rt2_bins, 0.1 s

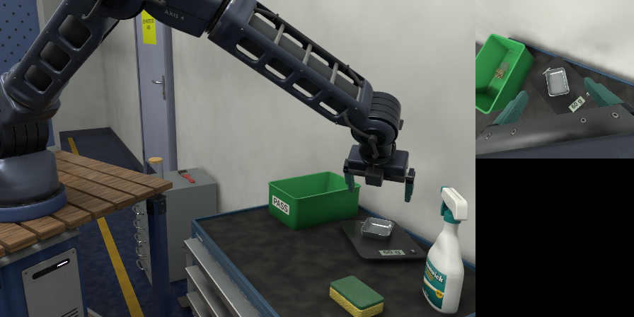R 908 325 139, -8 57 -82, 99 14 0, 110. Camera 1166 -554 473, -57 77 -29, 81 59 0

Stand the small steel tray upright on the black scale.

1 128 128 128 128 128 128 0
